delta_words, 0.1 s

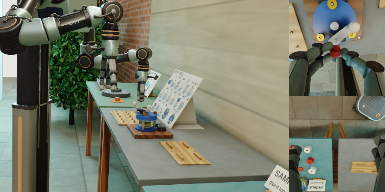R -106 170 1134, 3 100 0, -30 1 95, 126, tips 0 -75 146, 12 74 147, -12 74 147. L 6 329 1768, 0 100 1, 8 1 -100, 11, tips 0 14 145, 12 -15 147, -12 -14 146. Base. Camera 519, 1 18 98, 100 -7 0

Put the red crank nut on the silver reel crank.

R up 1 away 2t500500500i500500500m500500500 L down 1 away 1 tipaway 0 close 11t500493498i500505498m500504499
